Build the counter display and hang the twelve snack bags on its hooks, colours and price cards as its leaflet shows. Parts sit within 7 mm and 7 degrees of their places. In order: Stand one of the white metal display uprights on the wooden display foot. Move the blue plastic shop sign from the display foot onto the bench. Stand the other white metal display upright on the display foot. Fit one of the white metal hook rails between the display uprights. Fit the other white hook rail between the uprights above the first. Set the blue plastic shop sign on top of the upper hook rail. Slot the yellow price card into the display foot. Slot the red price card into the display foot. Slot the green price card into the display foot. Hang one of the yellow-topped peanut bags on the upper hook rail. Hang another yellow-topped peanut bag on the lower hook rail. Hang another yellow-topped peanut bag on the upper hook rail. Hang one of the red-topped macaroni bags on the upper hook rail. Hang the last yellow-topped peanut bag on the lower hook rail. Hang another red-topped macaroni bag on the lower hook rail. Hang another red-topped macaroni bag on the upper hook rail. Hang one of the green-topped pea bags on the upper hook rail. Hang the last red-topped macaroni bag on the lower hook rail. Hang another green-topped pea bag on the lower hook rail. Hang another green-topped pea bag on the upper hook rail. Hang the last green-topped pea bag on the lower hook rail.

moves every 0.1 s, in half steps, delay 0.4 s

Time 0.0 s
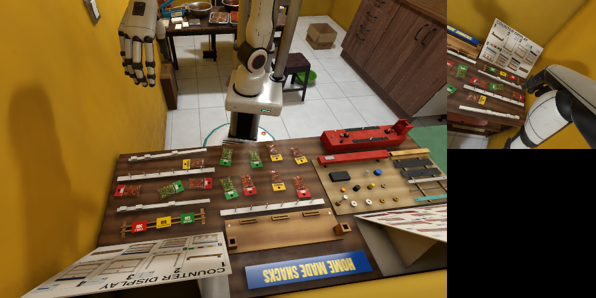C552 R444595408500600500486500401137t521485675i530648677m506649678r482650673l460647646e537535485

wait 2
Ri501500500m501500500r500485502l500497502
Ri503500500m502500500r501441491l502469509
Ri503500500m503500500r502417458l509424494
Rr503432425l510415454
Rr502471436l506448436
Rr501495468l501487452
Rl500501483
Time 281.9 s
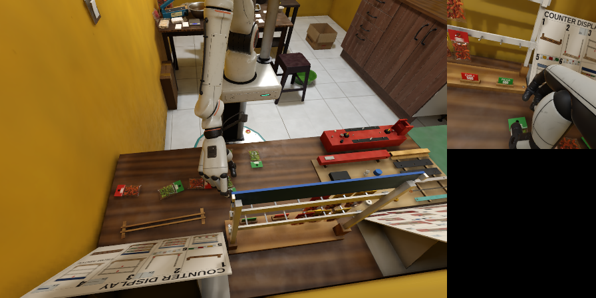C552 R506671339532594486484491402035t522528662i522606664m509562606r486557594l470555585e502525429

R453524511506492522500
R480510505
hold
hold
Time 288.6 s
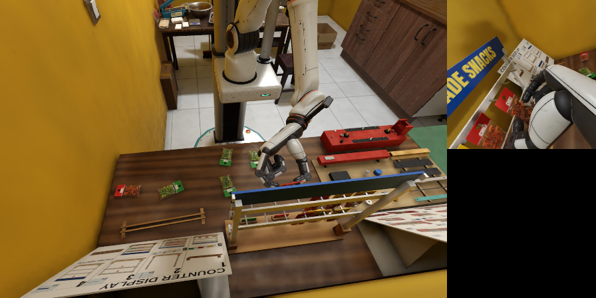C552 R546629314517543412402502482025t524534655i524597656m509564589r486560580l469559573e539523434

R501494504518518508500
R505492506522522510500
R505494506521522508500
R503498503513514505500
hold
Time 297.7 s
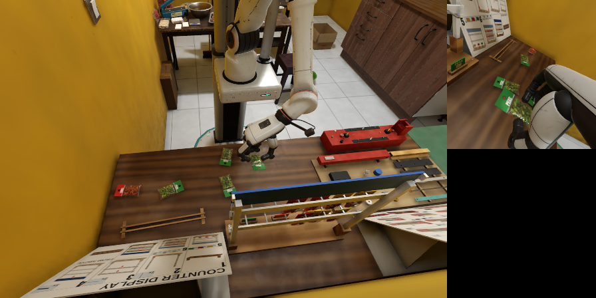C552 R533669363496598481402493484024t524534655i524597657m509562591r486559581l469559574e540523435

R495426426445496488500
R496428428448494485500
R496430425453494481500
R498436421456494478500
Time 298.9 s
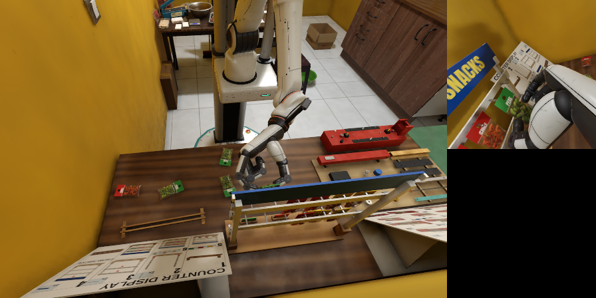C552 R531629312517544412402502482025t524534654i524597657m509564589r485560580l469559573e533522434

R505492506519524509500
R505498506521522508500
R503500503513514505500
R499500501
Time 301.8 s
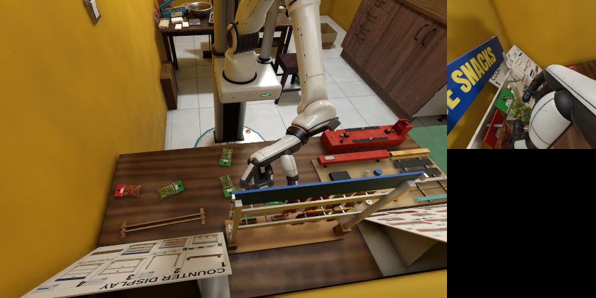C552 R532630303499557418400496499028t523532655i524598657m509564589r486561579l469559572e538527427

Rm500500508l500499505
Rt499499501m500499507r500500505
Rt500500499m500499506r500500503l500500502
Rt501500500r500500503l501500502
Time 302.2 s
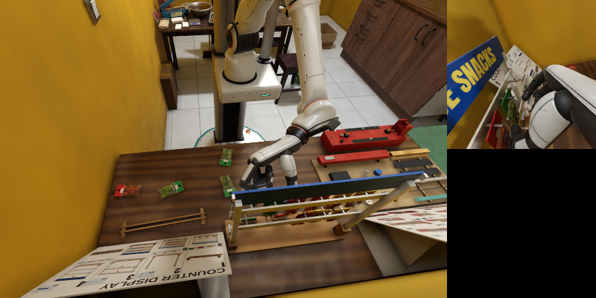C552 R532630303499557418400496499039t521526666i522609668m509563596r486559584l469556577e538527427

R498498504l501500502
R500496508r500499502l501500502
R499490511l501500502
R499484520r500500501
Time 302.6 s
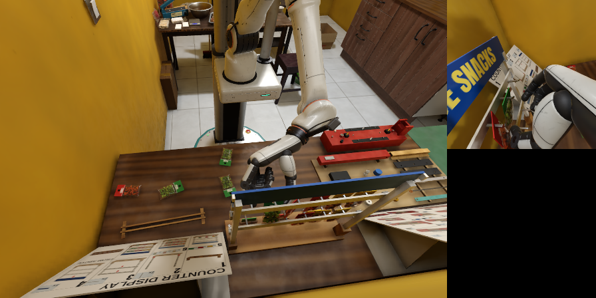C552 R532630303499557418400496499039t520525668i521609670m509562605r486558591l469556581e538527427

R500478527
R501468540
R500452554499500499500
R501430548490498492500
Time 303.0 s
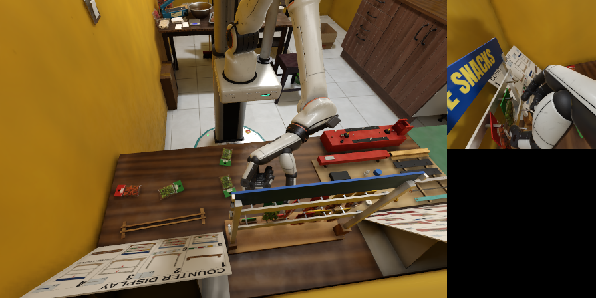C552 R532629304499557418400496499039t521525669i521609670m509562605r486557594l470556584e538526428

R499404523480494481500
R500390494472492472500
R503384476466490466500
R507386464466486463500
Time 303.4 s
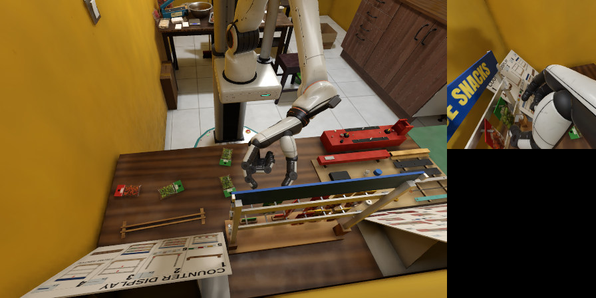C552 R532620314500556417400498499039t521525669i521608670m509562605r486557594l470556584e535520437

R508388458471484465500
R509386454472482463500
R512388454473478462500
R512394457478474464500
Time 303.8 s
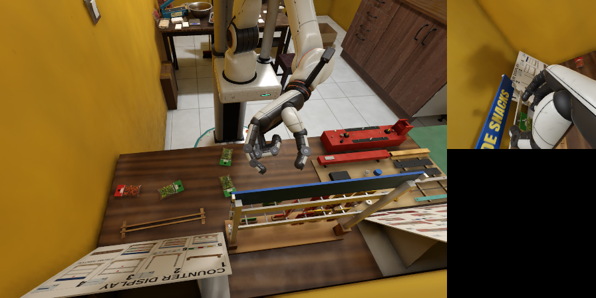C552 R534596311516535408402519490039t521525669i521608670m509562605r486557594l470556584e527513453

R510402461486474467500
R507412464493474469500
R497428464501472469500
R489446467510474472500
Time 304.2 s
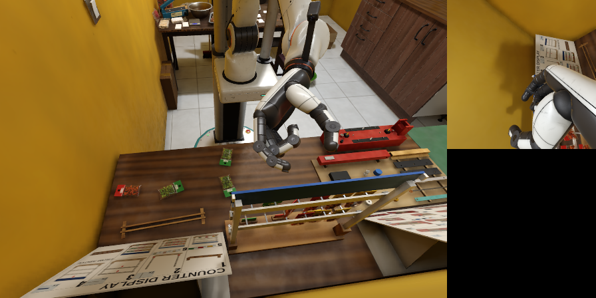C552 R539570300536509407414542471039t521525669i521608670m509562605r486557594l470556584e523511461

R483470475512480481500
R478494485515488489500
R476506489517494492500
R476506489517496492500
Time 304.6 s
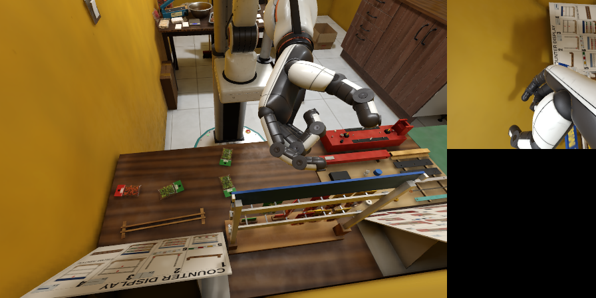C552 R541552292554496416434560454039t521525669i521608670m509562605r486557594l470556584e520511462

R465520488522496494500
R441542489533500494500
R420560492543504494500
R410568496544510495500
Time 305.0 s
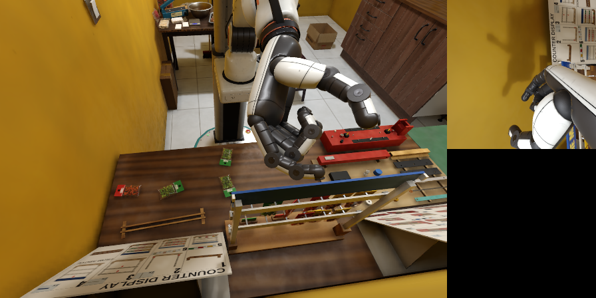C552 R537551289561500420444571457039t521525669i521608670m509562605r486557594l470556584e519512458

R406574501543514496500
R408576506540516499500
R406574510538518500500
R407572514537520502500
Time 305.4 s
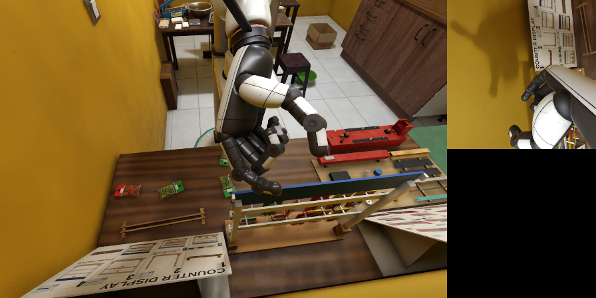C552 R526560287560515422447581475039t521525669i521608670m509562605r486557594l470556584e516514450

R409572518535522503500
R410572523534524504500
R408572524532524506500
R412570526531524507500
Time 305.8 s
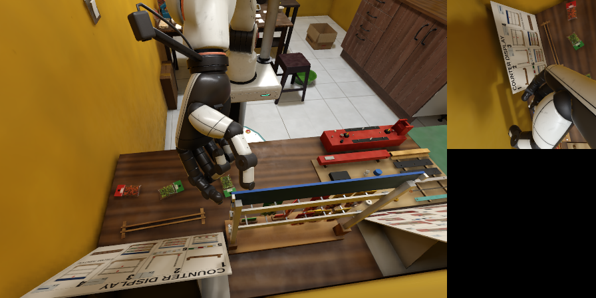C552 R502580287550541424447584511039t521525669i521608670m509562605r486557594l470556584e511518439

R411572530531526507500
R414572533528526507500
R413572536529526508500
R416572539528528510500
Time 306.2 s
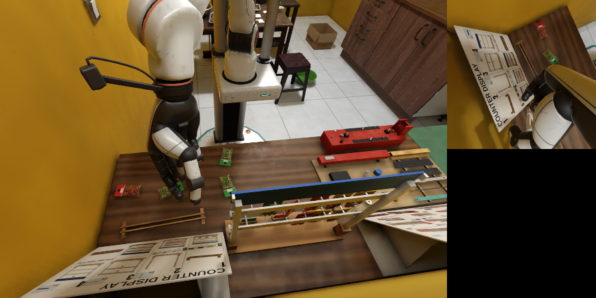C552 R480597292535562429449576541039t521525669i521608670m509562605r486557594l470556584e506525428

R419574541528528510500
R421574544528528513500
R423576546528528513500
R425576549526526514500
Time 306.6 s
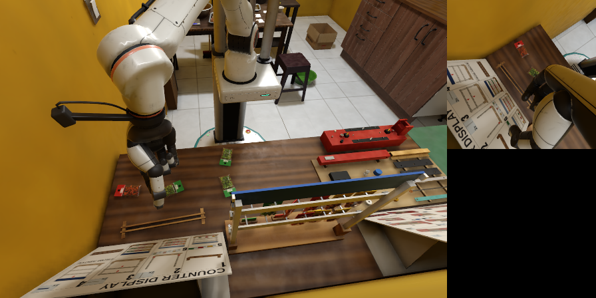C552 R459614300518578440456561566040t521525669i521608670m509562605r486557594l470556584e500533418

R428580552526526514500
R432582553526528517500
R434582555525526518500
R439586558525524518500
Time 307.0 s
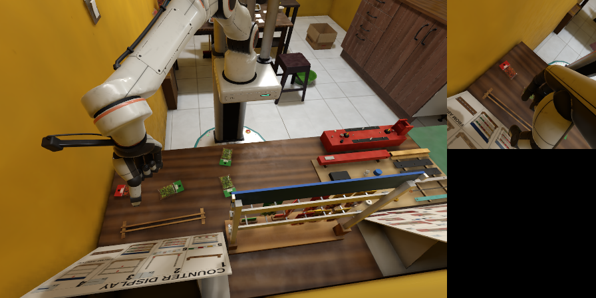C552 R440631310499589455468542585040t521525669i521608670m509562605r486557594l470556584e493545410

R443588560525522518500
R449592560523522520500
R456590556522518518500
R471580545518512514500
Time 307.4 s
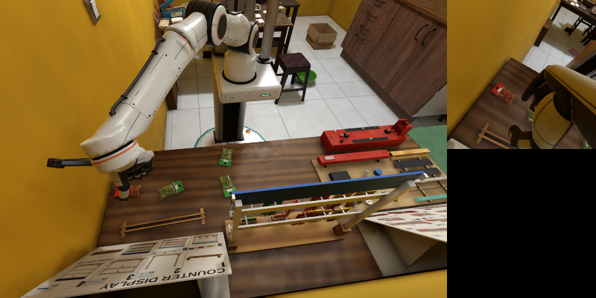C552 R423649323480595475482522596040t521525669i521608670m509562605r486557594l470556584e487559402

R483560532512508510500
R494528517
hold
hold
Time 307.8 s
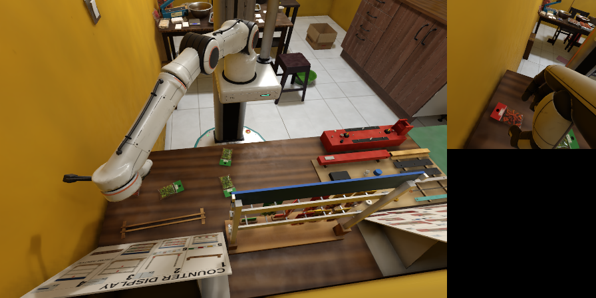C552 R411669336466594495495504600039t521525669i521608670m509562605r486557594l470556584e482578397

R501498501
hold
R503504503
R504520502501502501500
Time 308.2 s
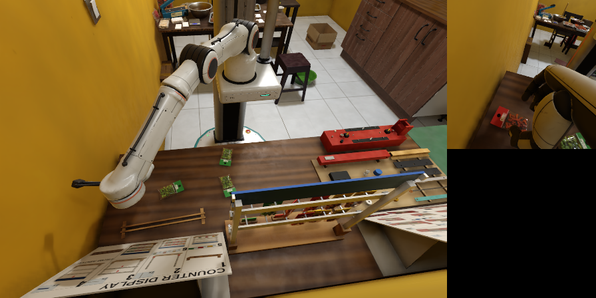C552 R409674339463593499498500600040t521525669i521608670m509562605r486557594l470556584e480586396

R503536500
R503540500499502501500
R500532500
R501522501
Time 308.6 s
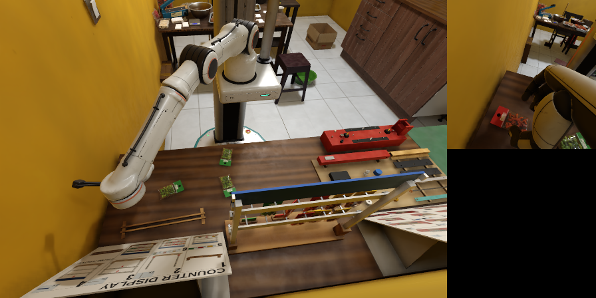C552 R409675339463593499498500600040t521525669i521608670m509562605r486557594l470556584e480586396

R501514501
hold
Rt500499500
hold
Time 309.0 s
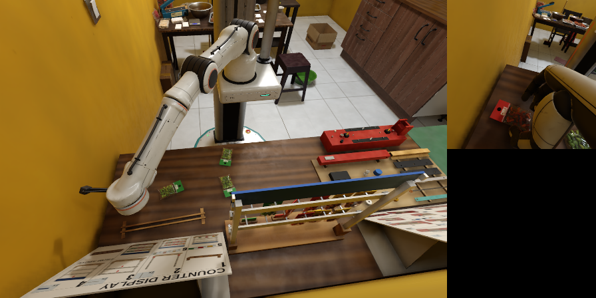C552 R409684339462592500499500600040t521525669i521608670m509562605r486557594l470556584e480594395

Rt500498500
R501502504t500501495i501496493
R498506504t501504491i501495491
R497510503t501505491i501496491
R497508503t502505491i502496493
R497508503t501504495i501496496
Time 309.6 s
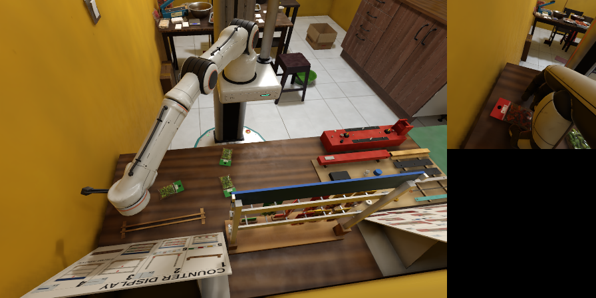C552 R409685339462592499499501600038t521526668i521608670m509562605r486557594l470556584e480595395

R499506501t501503497i501496498
R500504503t500502499i500496499
Rt500502500i500495500
R501500501t499499502i500499499
